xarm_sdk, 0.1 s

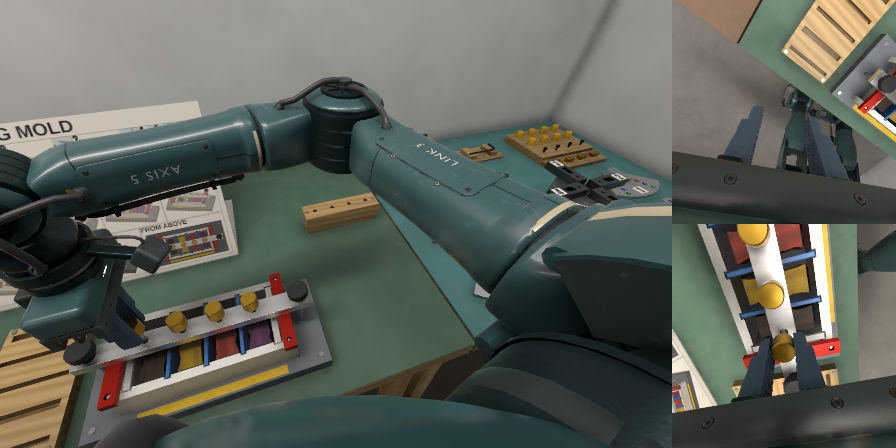R 381 81 124, 0 -1 -100, -97 23 0, 21. L 328 311 242, 0 0 -100, 16 -99 0, 42. Base. Camera 99 -44 470, 61 -39 -69, -53 -85 0
right.set_servo_cartesian([381.3, 81.1, 123.9, 179.9, -0.6, -103.3])
right.set_gripper_position(160)
left.set_servo_cartesian([327.6, 310.6, 241.9, 179.9, 0.2, 9.3])
left.set_gripper_position(325)
base.move(0.0, 0.0, 0.0)

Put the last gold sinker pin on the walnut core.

right.set_servo_cartesian([381.3, 81.1, 111.9, 179.9, -0.5, -103.3])
right.set_gripper_position(3)
base.move(0.1, 0.0, 0.0)
